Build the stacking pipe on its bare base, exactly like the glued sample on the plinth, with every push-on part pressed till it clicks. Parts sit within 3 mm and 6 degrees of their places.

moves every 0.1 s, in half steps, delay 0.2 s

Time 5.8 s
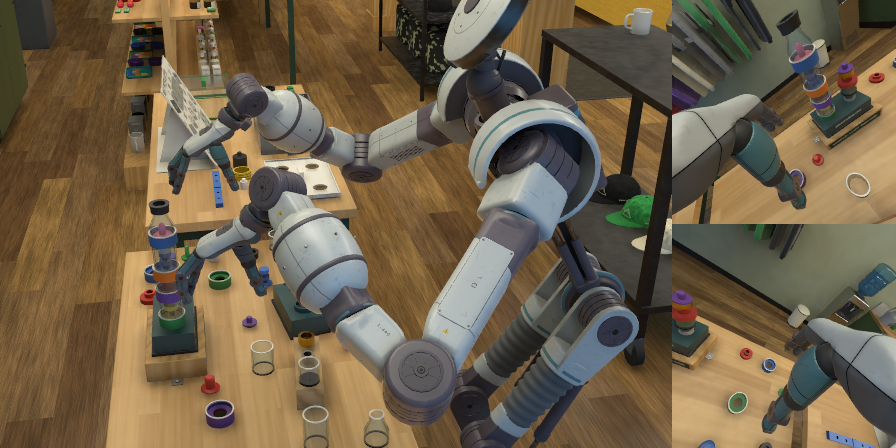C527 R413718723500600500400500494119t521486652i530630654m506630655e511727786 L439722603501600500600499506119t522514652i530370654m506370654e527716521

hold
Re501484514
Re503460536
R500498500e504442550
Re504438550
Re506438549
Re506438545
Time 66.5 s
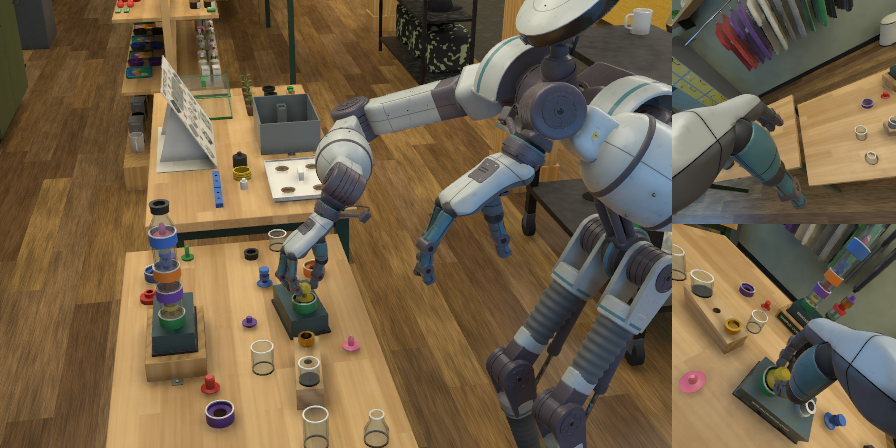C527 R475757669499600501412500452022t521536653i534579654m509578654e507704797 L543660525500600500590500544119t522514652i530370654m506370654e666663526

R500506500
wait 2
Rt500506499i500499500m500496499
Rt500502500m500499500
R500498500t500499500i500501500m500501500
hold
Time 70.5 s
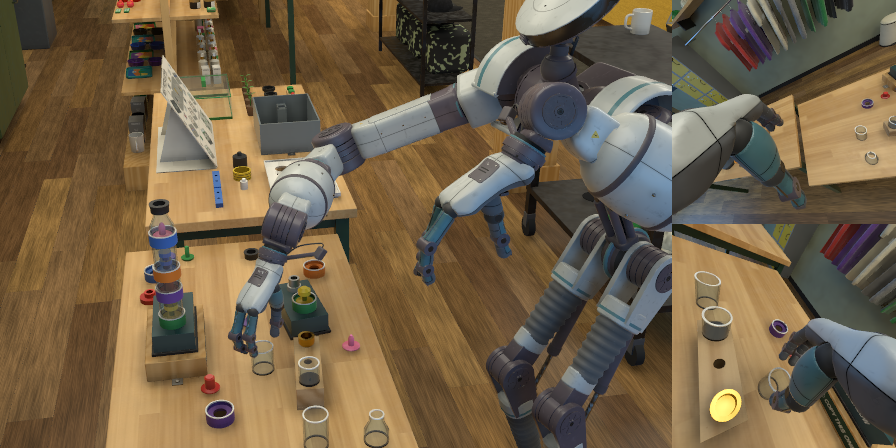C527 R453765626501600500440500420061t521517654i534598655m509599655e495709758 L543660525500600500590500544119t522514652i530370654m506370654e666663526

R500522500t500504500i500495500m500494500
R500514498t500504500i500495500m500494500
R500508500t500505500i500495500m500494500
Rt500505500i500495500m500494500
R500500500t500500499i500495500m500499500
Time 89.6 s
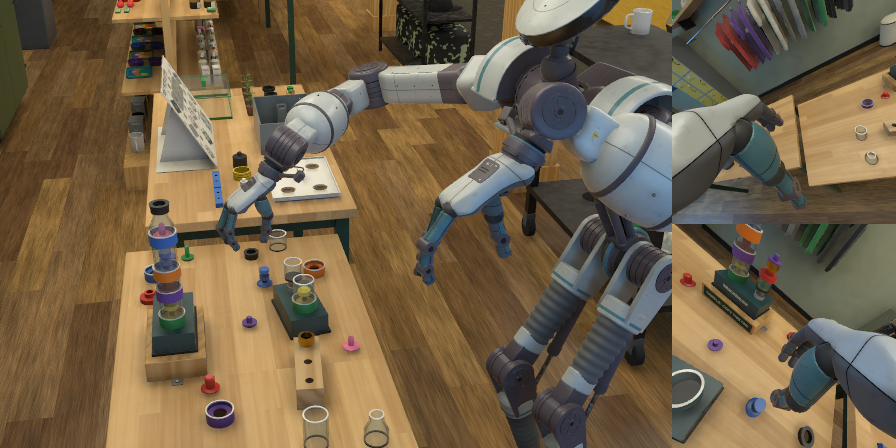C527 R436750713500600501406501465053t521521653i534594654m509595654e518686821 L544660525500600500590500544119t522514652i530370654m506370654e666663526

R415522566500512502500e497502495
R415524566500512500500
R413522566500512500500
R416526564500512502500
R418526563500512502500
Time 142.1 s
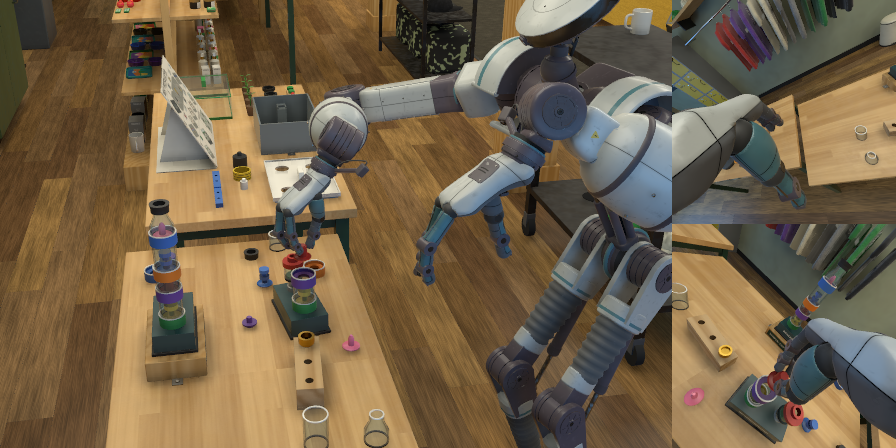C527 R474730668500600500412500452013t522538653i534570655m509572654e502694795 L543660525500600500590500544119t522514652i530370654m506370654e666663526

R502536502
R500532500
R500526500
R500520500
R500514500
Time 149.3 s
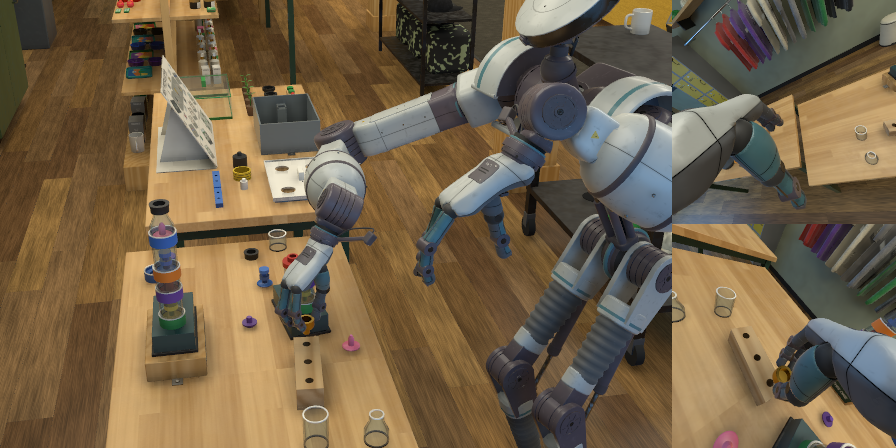C527 R477753632500600500425500434028t522533653i534581654m509582654e497710764 L543660524500600500590500544119t522514652i530370654m506370654e666663526

R490414557500506498500e494454546
R487428573500508500500t500507498e502458561
R485444587500510500500e512464573
R483454595502510498500e518464582
R482468600502510498500e526466586
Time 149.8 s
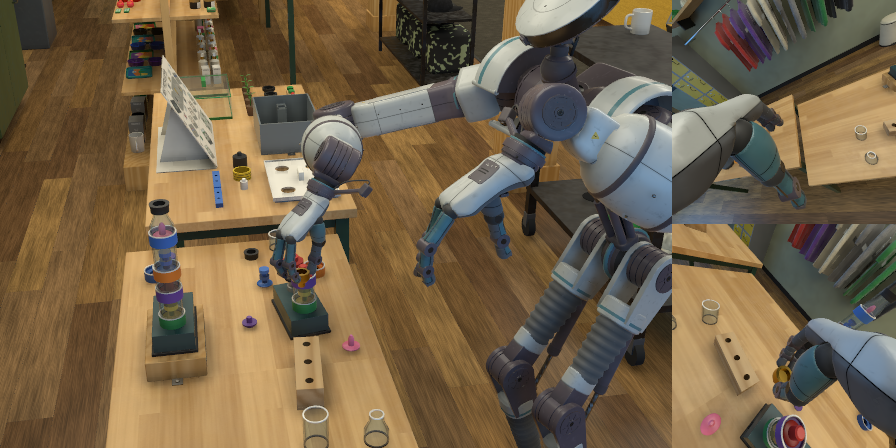C527 R474732646499600499421499438028t522533653i533581654m509582654e495699775 L543661524500600500590500544119t522514652i530370654m506370654e666663526

R482478602500512498500e533470591
R482482602500512500500e539470592
R483486599500510500500e542468584
R485492589502510500500e541470576
R489500575502508498500e538474563
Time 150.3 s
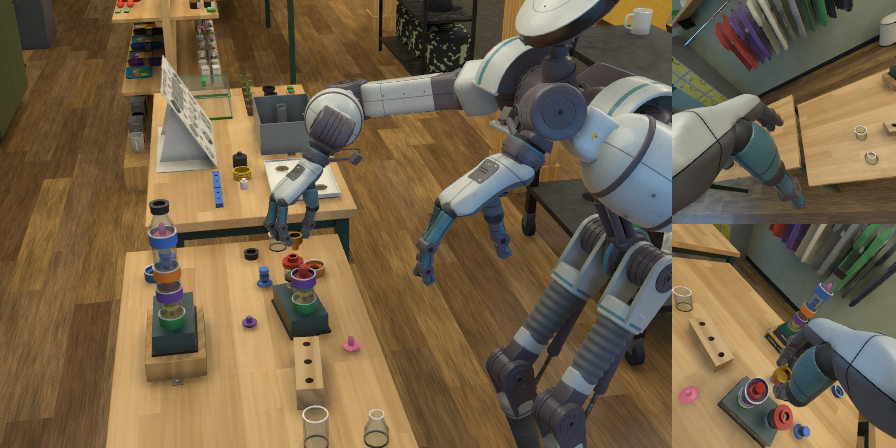C527 R470724673500600500416499446028t522533653i533581654m509582654e503690798 L543661525500600500590500544119t522514652i530370654m506370654e666663526

R492510557500506498500
R491518539500504500500
R494520521
R496514510500502500500
R500508502
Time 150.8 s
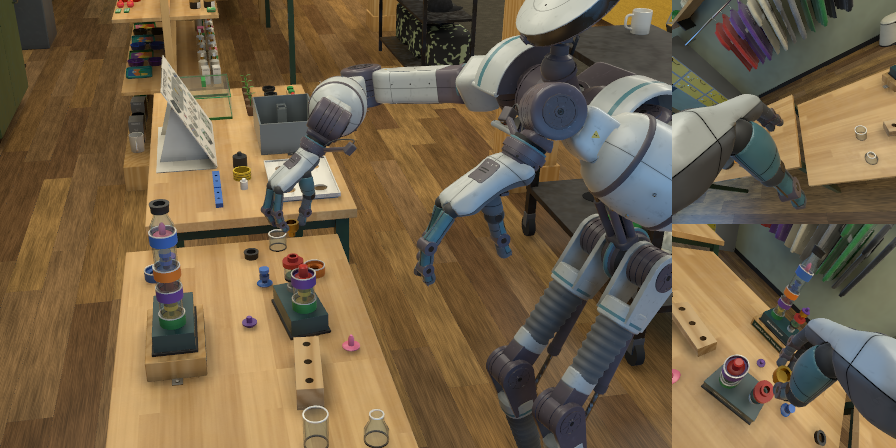C527 R467726689500600500413500451028t522533653i533581654m509582654e512684814 L544660525500600500590500544119t522514652i530370654m506370654e666663526

R500504500
hold
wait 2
Rt499507498m500495498
hold
hold
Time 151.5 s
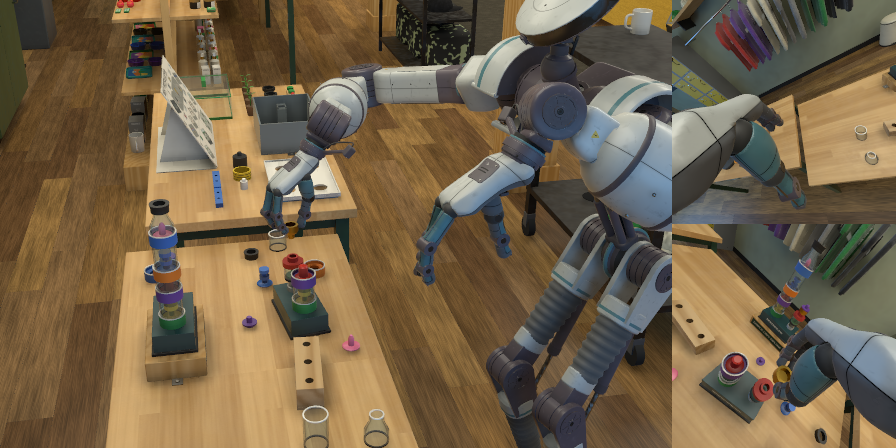C527 R467728690500600500412500452028t522533653i533581654m509582654e513685815 L543660525500600500590500544119t522514652i530370654m506370654e666663526

R502510500502500500500
R502520500
R500530500502500500500
R500534500
R500536500
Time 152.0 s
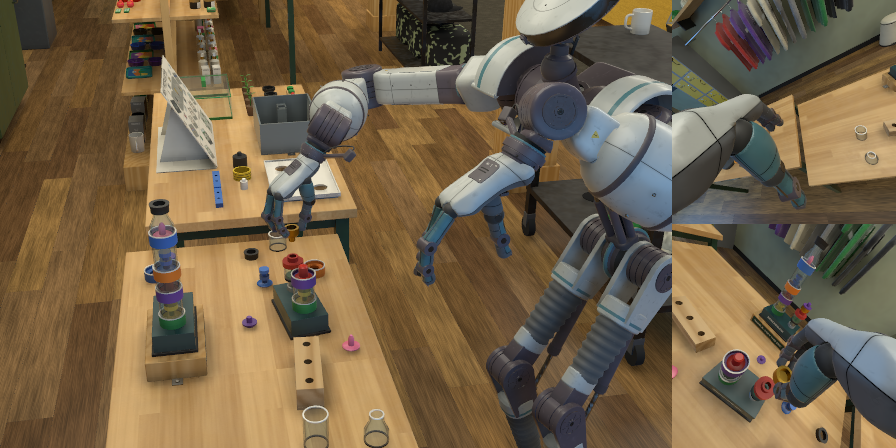C527 R467730690500600501412500452028t521533653i533581654m509581654e513686815 L544660525500600500590500544119t522514652i530370654m506370654e666663526

R502532500
R500524500
R500520500
R500516500
R502514500
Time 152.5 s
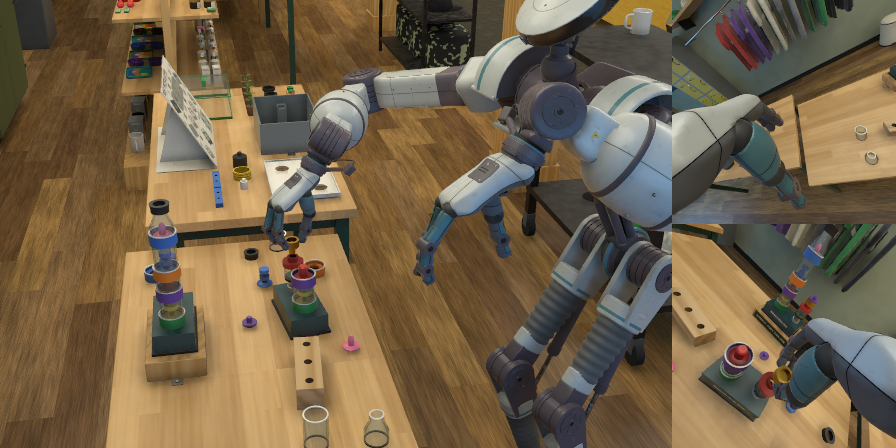C527 R467738690500600501412500452028t521533653i533581654m509581654e514689815 L543660525500600500590500544119t522514652i530370654m506370654e666663526

R500512500
R500514500
R500514500
R500514502
R500508502
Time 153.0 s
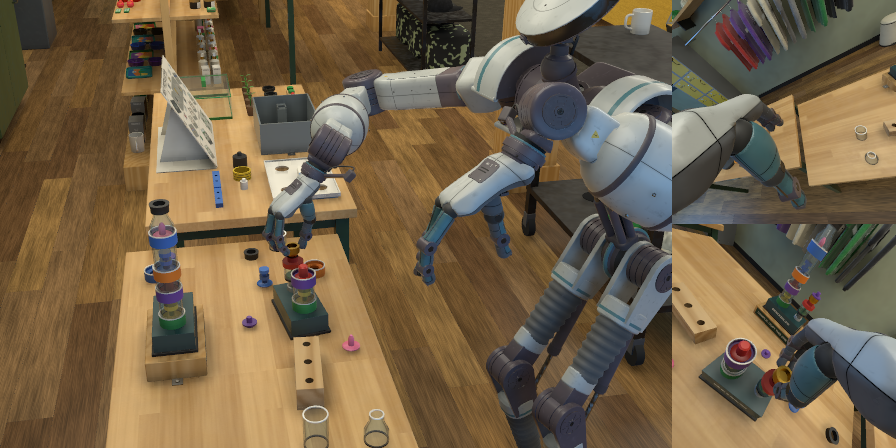C527 R467742690500600501412500452028t521533653i533581654m509581654e515690815 L544660525500600500590500544119t522514652i530370654m506370654e666663526

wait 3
Rt500504500i500499500m500498500
R500500500t500499500i500499500m500499500
Ri500501500m500501500
Ri500501500
Rt500500499i500502500m500502500
Rt500499500i500502500
R500492500t500495500i500505500m500506500e496490499
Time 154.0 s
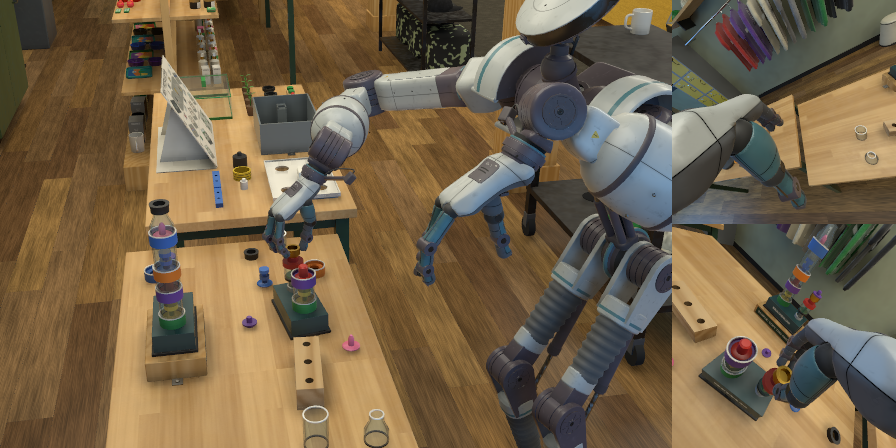C527 R467743690500600501412500452030t521531653i534582654m509582654e515691815 L544661525500600500590500544119t522514652i530370654m506370654e666663526

R500482500t500494501i500506500m500507500
R498466500t500496500i500505500
R496452497t500498500i500503500
R488450488500504500500
R476458477500506500500
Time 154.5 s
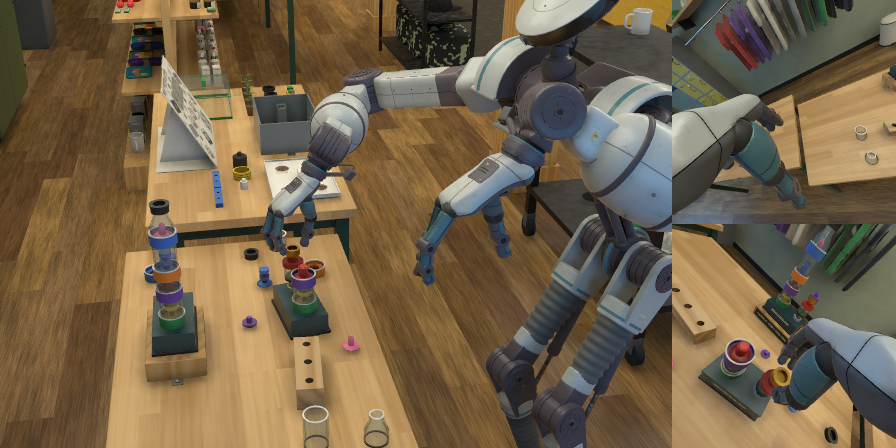C527 R467740690500600501412500452042t521526653i534588654m509590654e514689815 L543660525500600500590500544119t522514652i530370654m506370654e666663526

R459480465500510500500
R447500454500514500500i500501500
R437524444500518500500e458528426
R431542439500520500500e461532420
R437562444500518502500e471540424
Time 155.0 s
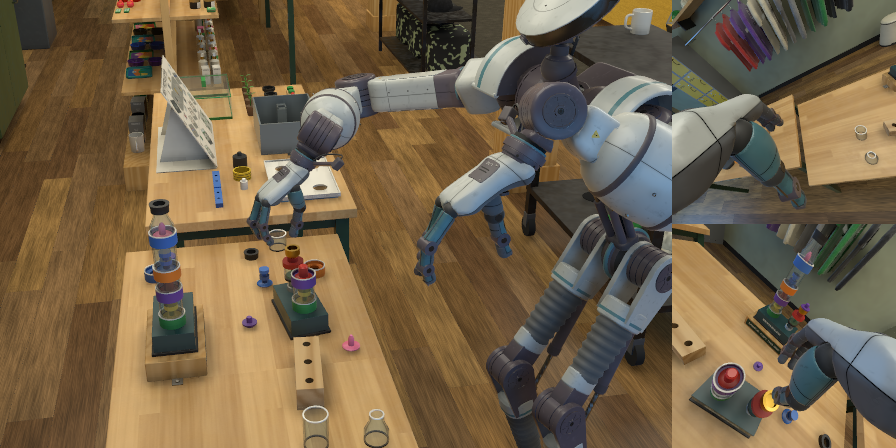C527 R459732683500600501409500459044t521526653i534590654m509590654e508690806 L544660525500600500590500544119t522514652i530370654m506370654e666663526

R445576452500514502500e482544438
R460592465500512502500e494546454
R470596474498508502500e502544466
R482594485500506502500e508540479
R491584492e509536485
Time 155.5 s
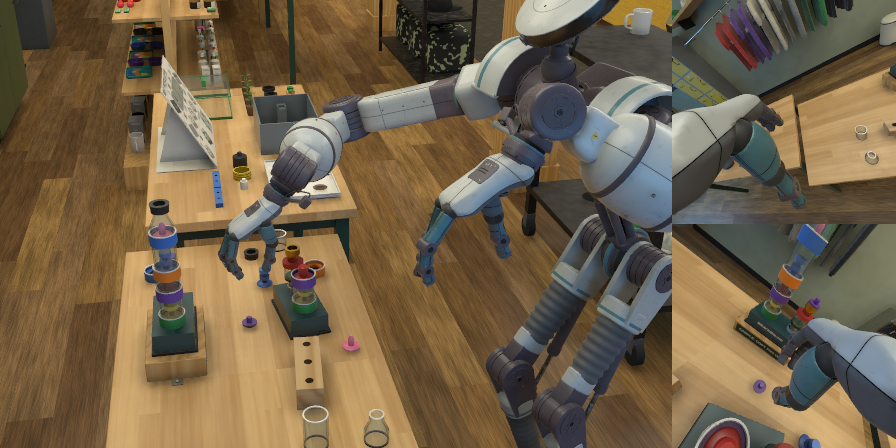C527 R444748670501600501404501473044t521526653i534590654m509590654e501700788 L543661524500600500590500544119t522514652i530370654m506370654e666663526

R496568497e509528493
R498554498e509522497
R498534498e506514499
R500522500e504508501
hold
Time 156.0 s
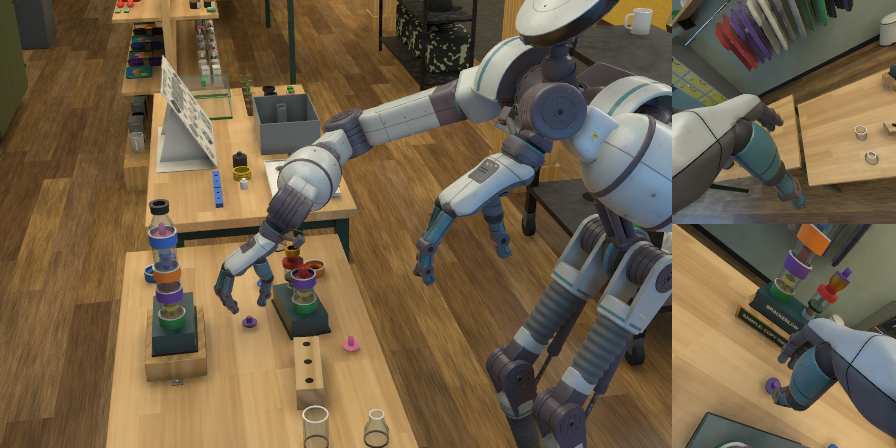C527 R441769667501600501403501475044t521526653i534590654m509590654e502709783 L543660525500600500590500544119t522514652i530370654m506370654e666663526

hold
R500500500
hold
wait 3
R503502505t501503500i500498500m500497500
R505506509t501504500i500496500m500495500
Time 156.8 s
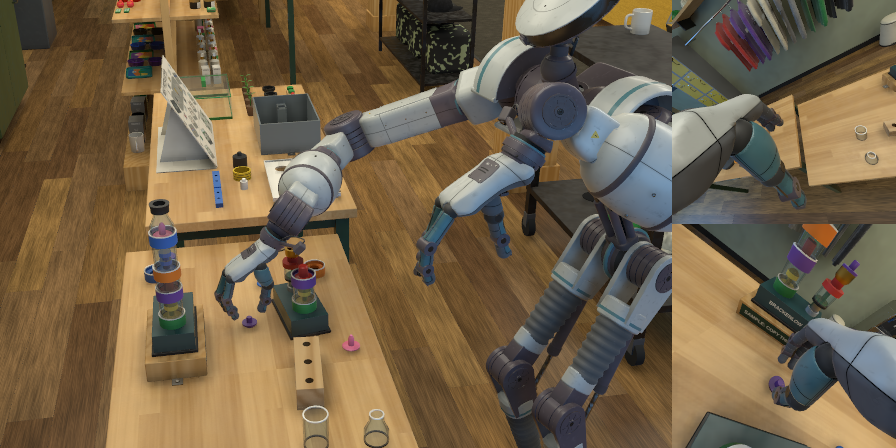C527 R441772667500600500403500475044t521526653i534590654m509590654e503710783 L543660525500600500590500544119t522514652i530370654m506370654e666663526

R504512511
R505516509t500503500i500496500m500495500
R503520505t500503500i500496500m500495500
R500520500m500495500
R500516500t500503500i500496500m501495500
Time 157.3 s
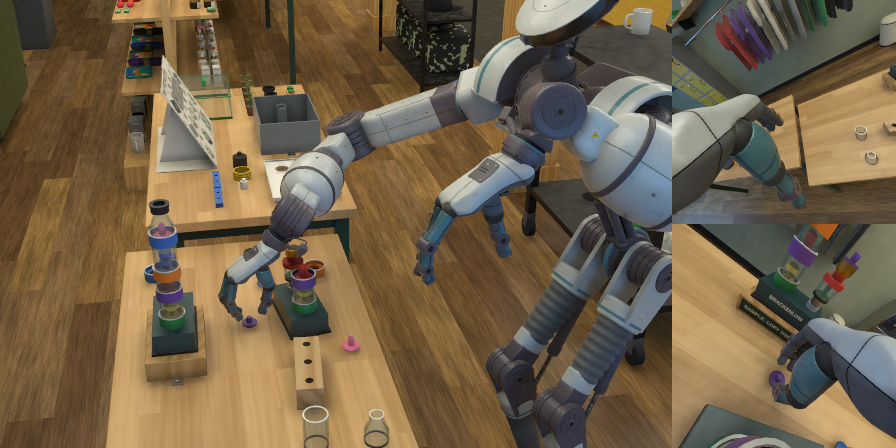C527 R442774669500600500403500475035t522530653i534586654m509584654e504711785 L544660525500600500590500544119t522514652i530370654m506370654e666663526

R500510500i500496500m501495500
Rt500503500i500496500m500495500
Rt500503500i500496500m500495500
Rt500503500i500496500m500495500
Rt500503500i500496500m500495500
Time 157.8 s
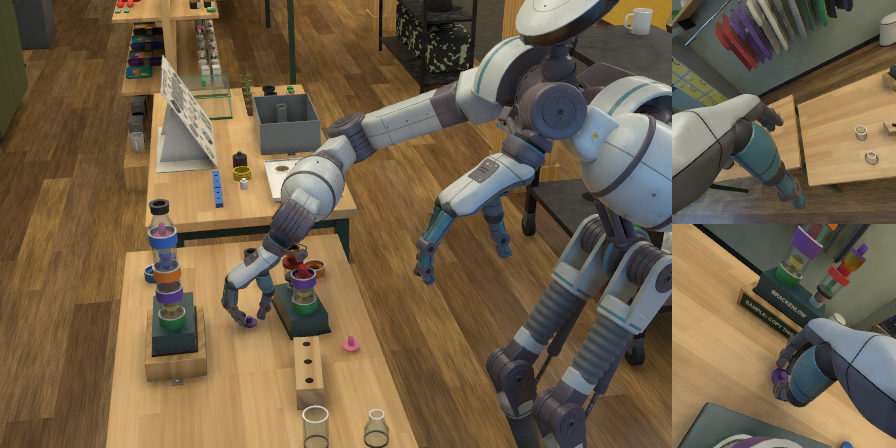C527 R442777669500600500403500475024t522534653i534580654m509576654e505712785 L543660525500600500590500544119t522514652i530370654m506370654e666663526

Rt500504500i500496500m500495500
Ri500496500m500495500
Rt499504500i500496500m500495500
Rt499504500i500496500m500495500
Ri500496500
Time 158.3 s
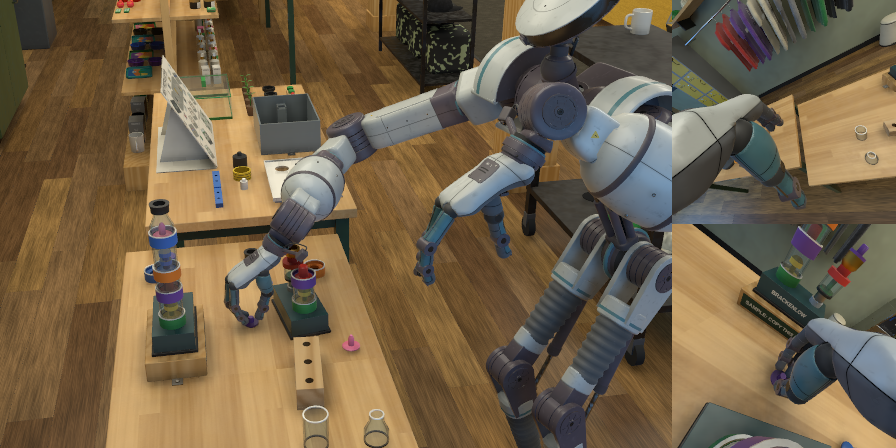C527 R442777669500600500403500475012t522539653i534574654m509569655e505712785 L543660525500600500590500544119t522514652i530370654m506370654e666663526

Rt500499500i500496500m500499499
Ri500495500m500500499
Ri500495500
Rt500503500i499500500m500499500
Rt500505499i499501499m500498499
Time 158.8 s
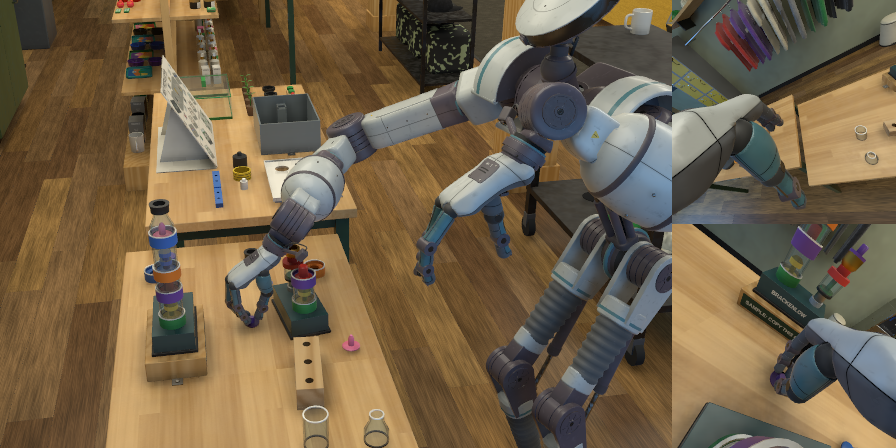C527 R442777669500600500403500475007t521539653i534567655m509566654e505712785 L543660525500600500590500544119t522514652i530370654m506370654e666663526

hold
Ri500498499m499497499
hold
Ri500498500
hold
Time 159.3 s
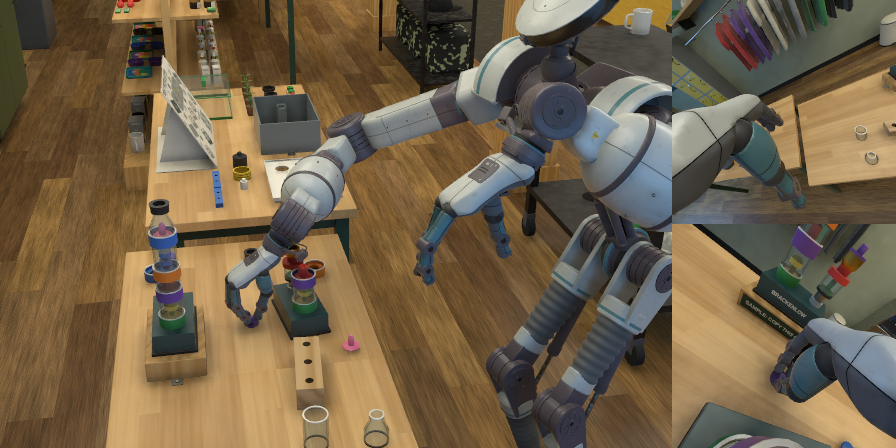C527 R442777669500600500403500475005t522541653i533568654m509565654e505712785 L543660525500600500590500544119t522514652i530370654m506370654e666663526

hold
R500494500
R500484500
R500468500
R502454502
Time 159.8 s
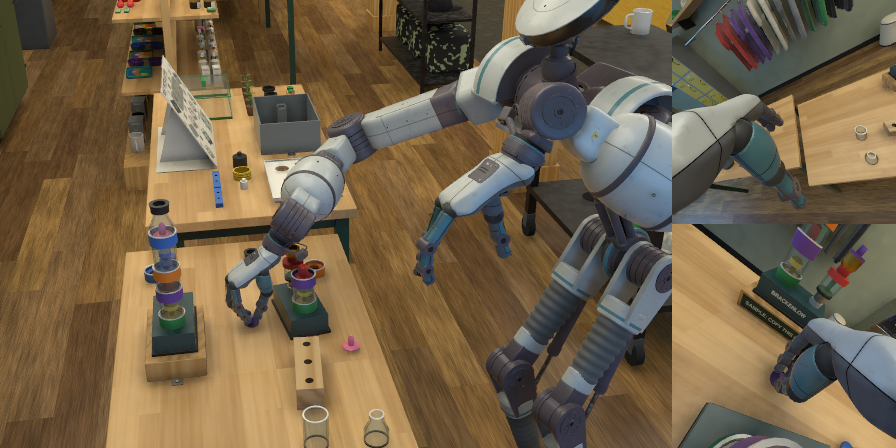C527 R442776669500600500403500475004t521541653i534567654m509564654e505712785 L543660525500600500590500544119t522514652i530370654m506370654e666663526

R503438505e492470511
R507424505500498500500t499503500e489462514
R510410510500496500500i500498499e490460521
R518406515500494500500t500504499e494460525
R525402521500492498500t500505499i499497499m500498500e499458530
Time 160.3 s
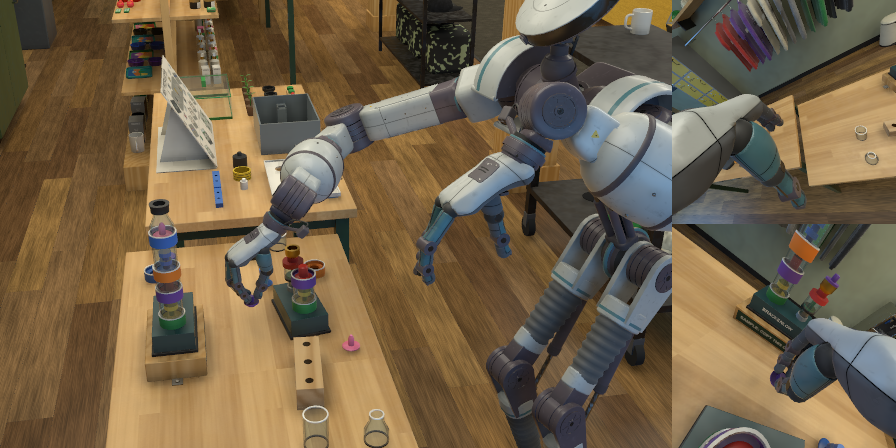C527 R443761670500600500403500474004t521541653i534567654m509564654e503706787 L543660525500600500590500544119t522514652i530370654m506370654e666663526

R532404528500492498500e504456537
R541412534500488498500e508456546
R548418539500486498500e515456553
R551428543500486498500e521458556
R549436543500484500500e525458557
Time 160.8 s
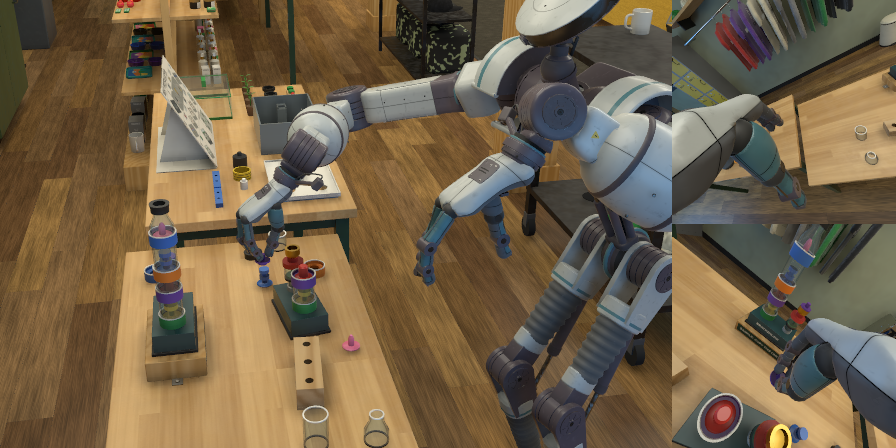C527 R452736677500600500406500466003t521542653i533567654m509564655e503695796 L544661524500600500590500544119t522514652i530370654m506370654e666663526

R546452540500486498500
R541462534500488498500
R534480528500490498500
R526494523500492498500
R516506513
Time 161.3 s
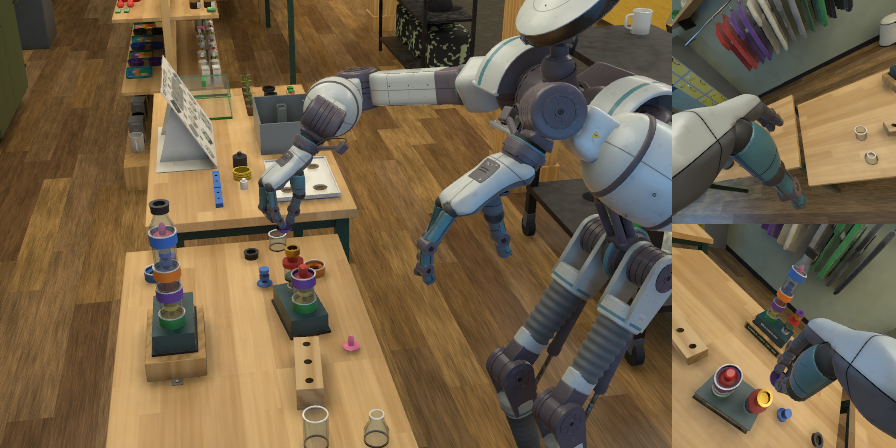C527 R464722687499600500411499455003t521542653i533567654m509564655e509685810 L544660525500600500590500544119t522514652i530370654m506370654e666663526

R507510505500498498500
R502510500
hold
hold
hold
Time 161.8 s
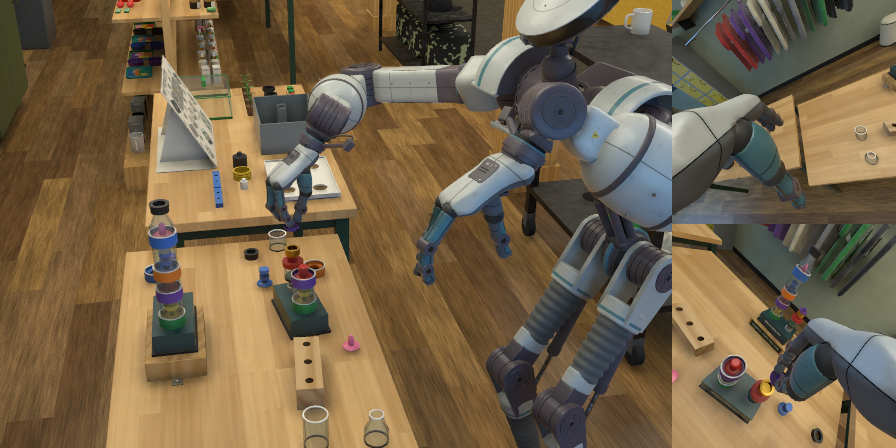C527 R467724690500600500412500452003t521542653i533567654m509564655e512684815 L543660525500600500590500544119t522514652i530370654m506370654e666663526

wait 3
R498510502
R500520502
R500530502502500500500i500498500m500498499
R500534502
R500536502
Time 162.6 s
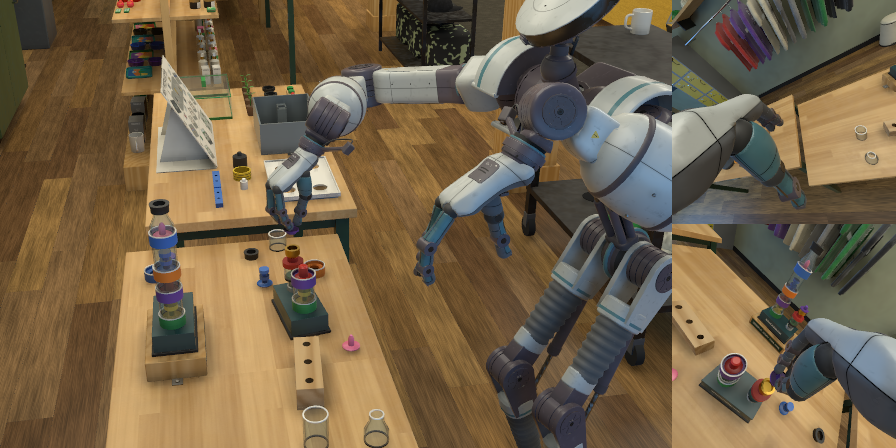C527 R467726690500600500412501452003t521542653i533567654m509564655e513685815 L543660525500600500590500544119t522514652i530370654m506370654e666663526

R500532500
R500526500t499506499i499497499m500496499
R500520500
R500514500
R500512500
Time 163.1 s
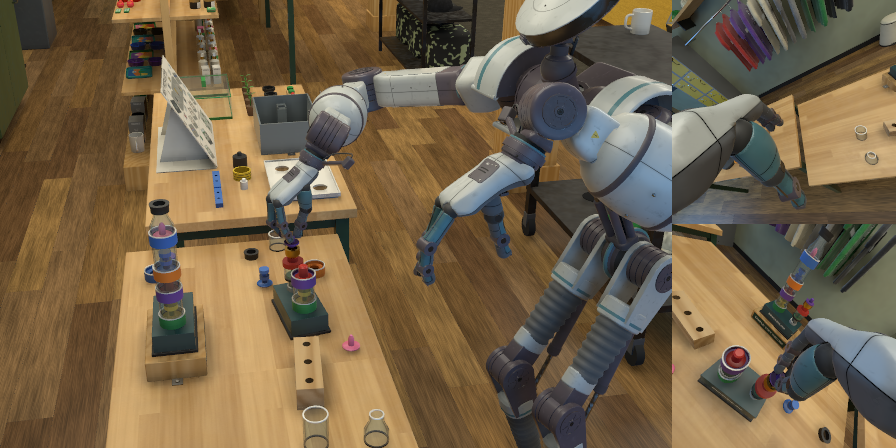C527 R467735690500600501412501452003t521542653i533567655m509564655e514687815 L543660525500600500590500544119t522514652i530370654m506370654e666663526

R500514500t501506498i500496499
R500516500i500498500e500498500
hold
R500516502
hold
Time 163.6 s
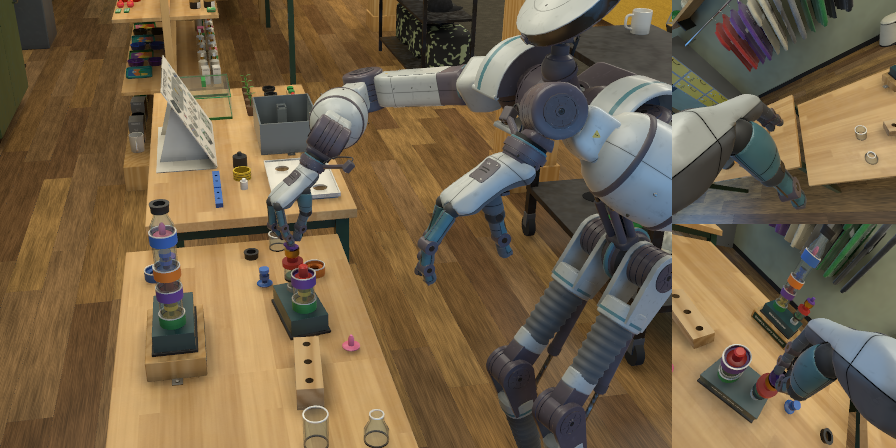C527 R467736690500600501412500452000t520542653i533564654m509561654e514688815 L544660525500600500590500544119t522514652i530370654m506370654e666663526

hold
R500512500
R500506500
R500496500
R500484502
R500468500t501507499i500498499
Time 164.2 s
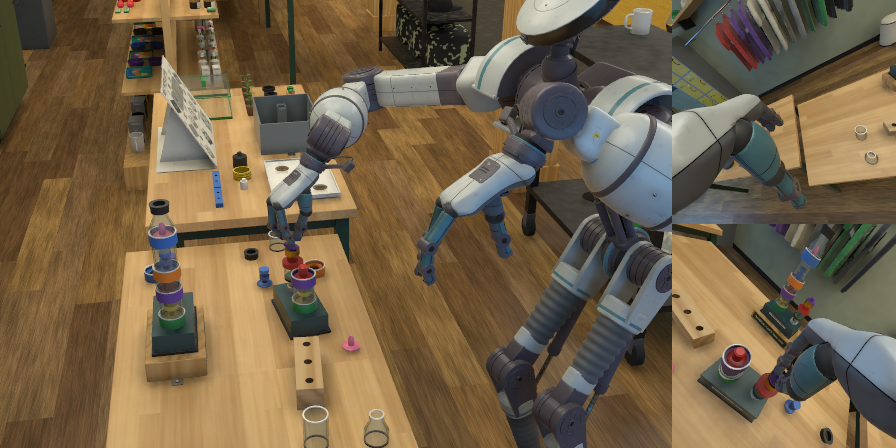C527 R467736690500600501412500452000t520542653i533565655m509561654e514687815 L544661525500600500590500544119t522514652i530370654m506370654e666663526

R500460500t501502500m500502500
R502462500t501501500
R500466500t501502500i500499500
R498474500m500500499
R500486500
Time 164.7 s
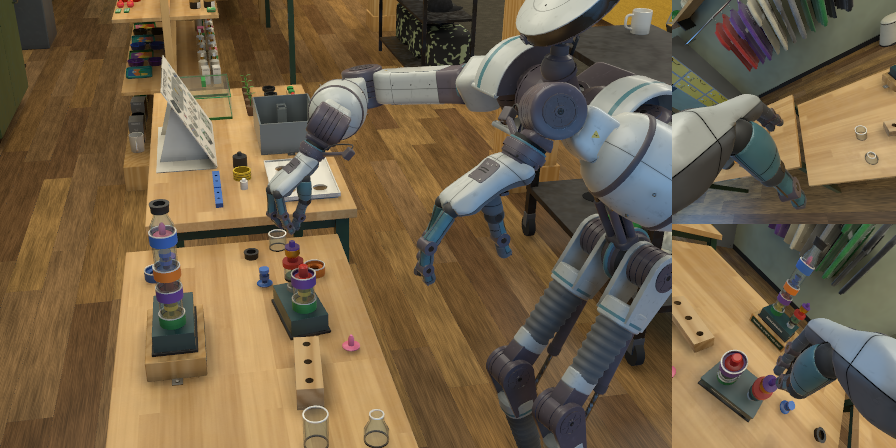C527 R467728691500600501412501452000t521547652i534563654m509563654e513685815 L544660525500600500590500544119t522514652i530370654m506370654e666663526

R500494500t500502499
Rm500499500
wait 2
Rt501500500
R500496500t500498500i500503500m500503500
R500488502t500486502i503516502m501517502
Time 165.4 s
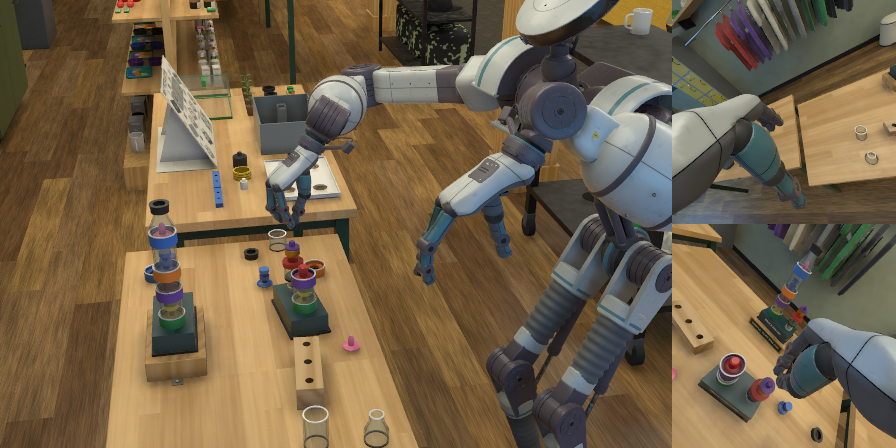C527 R467725690500600501412501452000t521548652i534563654m509563654e513684815 L544660525500600500590500544119t522514652i530370654m506370654e666663526

R498484510500502500500t500471502i502531502m500530502
R494486525500504500500t500468501i500530501m500533501
R490498545500506500500i499524499m499525499
R487514563500510500500i498514499
R484532578500512500500i499507499
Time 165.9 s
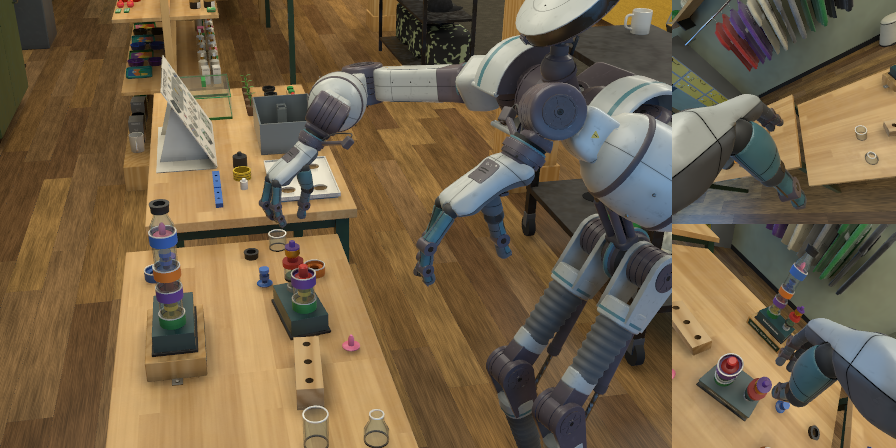C527 R466722693500600501412501453046t522524654i535590656m509590656e513683816 L543661524500600500590500544119t522514652i530370654m506370654e666663526

R481546588498514500500
R479554596498514500500
R479556598500514500500
R479556598500514500500
R479556596500514500500
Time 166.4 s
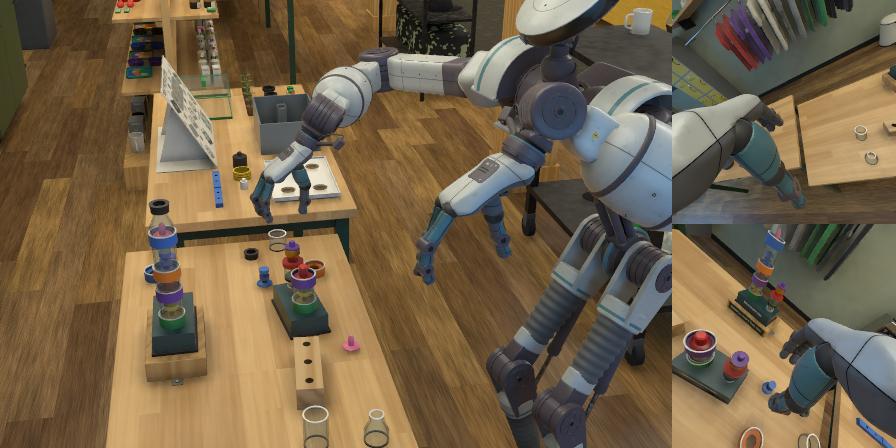C527 R462731713500600500407501463070t521513654i534603655m509603655e527676831 L543660525500600500590500544119t522514652i530370654m506370654e666663526

R479556596500516500500
R479556598500516502500
R479556596500514502500
R479556596500514500500
R481554588500514500500
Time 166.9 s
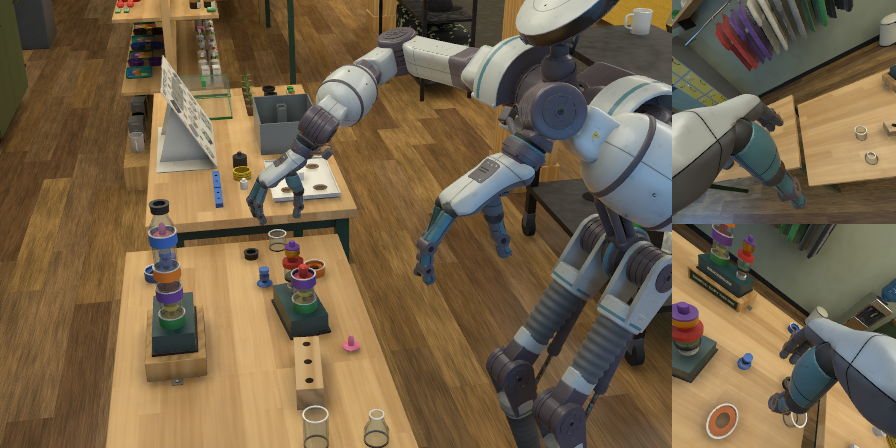C527 R456746739500600500403500476070t521513654i534603655m509603655e540667842 L544660525500600500590500544119t522514652i530370654m506370654e666663526

R484554578500512500500
R487552563500510500500
R490546543
R496540526502504500500
R498526512
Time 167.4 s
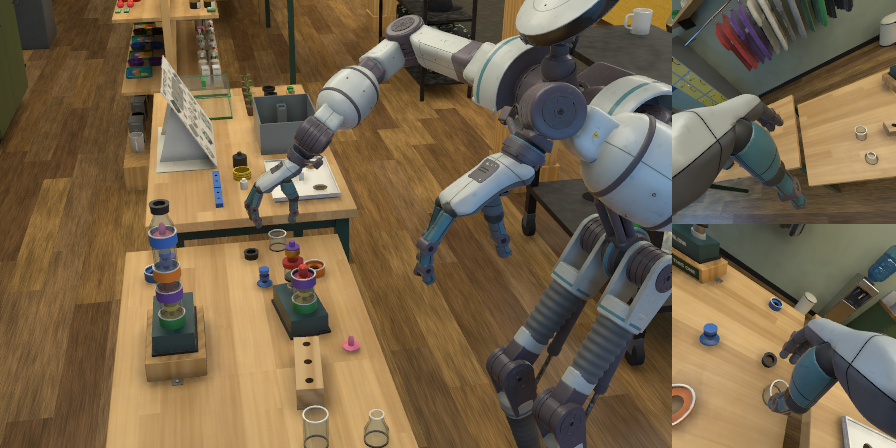C527 R451760761500600499401500488070t521513654i534603655m509603655e546661846 L544660525500600500590500544119t522514652i530370654m506370654e666663526

R500516502
hold
hold
hold
hold
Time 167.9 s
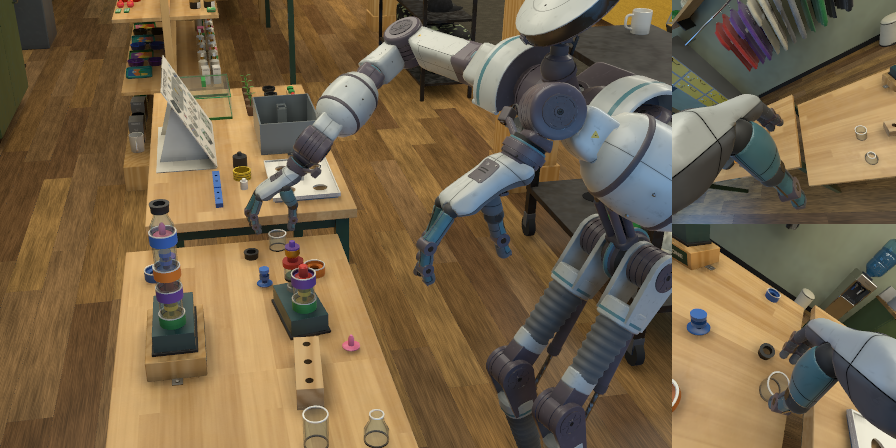C527 R451767765500600500401500489070t521513654i534603655m509603655e545662845 L543660525500600500590500544119t522514652i530370654m506370654e666663526

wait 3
R503504505t500505500i500497500m500497500
R507510507t500506500i500495500m500495500
R509518508t500506500
R507524505t500504500i500495500m500495500
R504528503t500504500i500495500m500495500
R502530502i500495500m500495500
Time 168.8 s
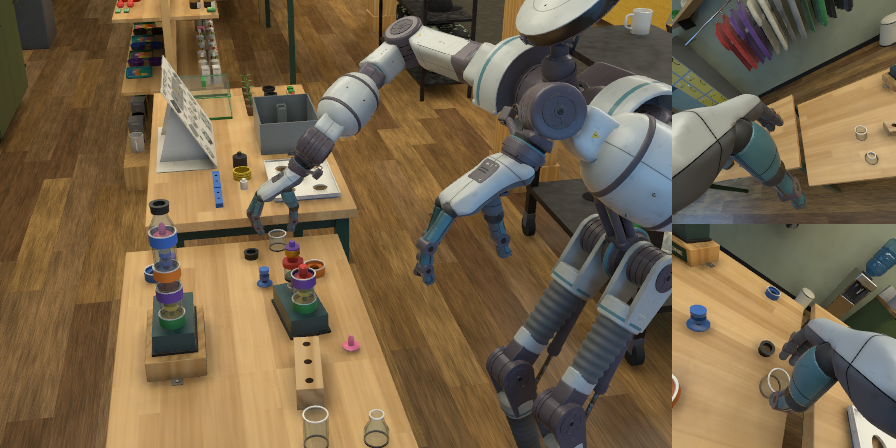C527 R452768766500600500401500489061t522518654i534599655m509599655e546662846 L544660525500600500590500544119t522514652i530370654m506370654e666663526

R500524502t500504500i500495500m500495500
R500514500t500504500i500494500m500495500
R500506498t500504500i500494500m500495500
Rt500505500i500494500m501495500
Rt500500499i500500499m501495500
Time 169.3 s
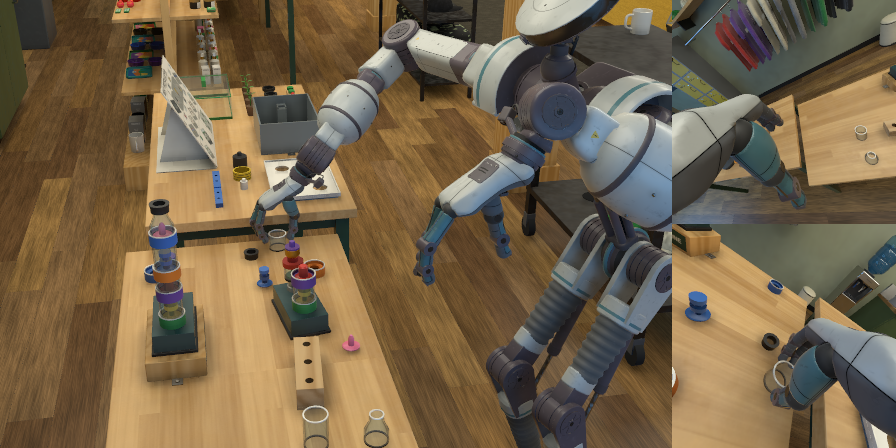C527 R452775767500600500401500489048t522523654i534591655m509592655e545664845 L543660525500600500590500544119t522514652i530370654m506370654e666663526

Rt500503499i500498499m500499499
Rt500508499i499496499m500498499
Rt501513498i499494499m499497498
Rt501514498i499494499m500495499
Ri499493499
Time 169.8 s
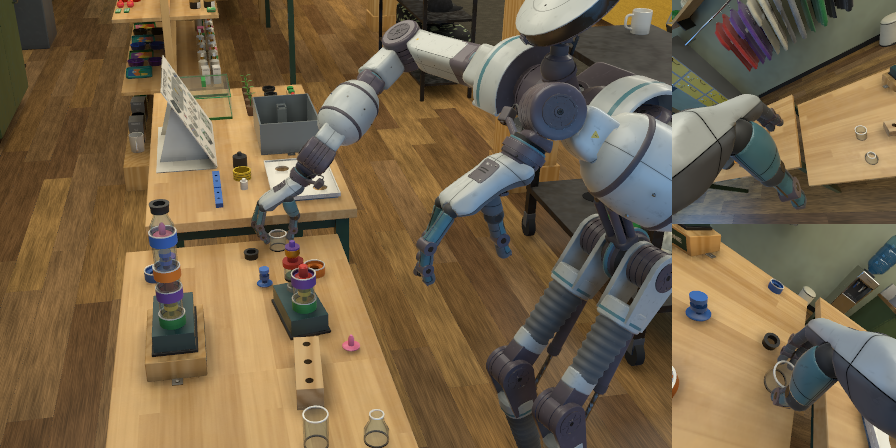C527 R452775766500600500401500489044t521524653i534588654m509588654e545665845 L543660525500600500590500544119t522514652i530370654m506370654e666663526

R500498500
R500492500
R500482500
R500464498
R499448496
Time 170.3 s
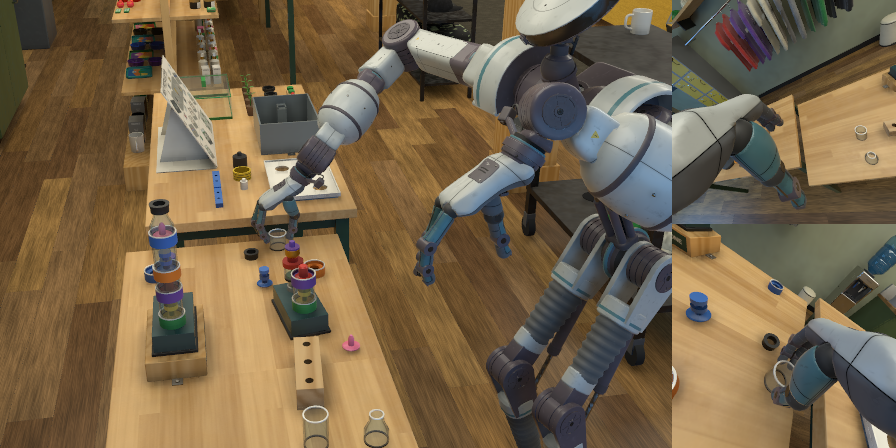C527 R452774766500600500401500489043t521525653i533588655m509588654e545664845 L543660525500600500590500544119t522514652i530370654m506370654e666663526

R500428490
R501416480500498500500
R500408464500496500500
R499408447498494500500
R500418431500492500500
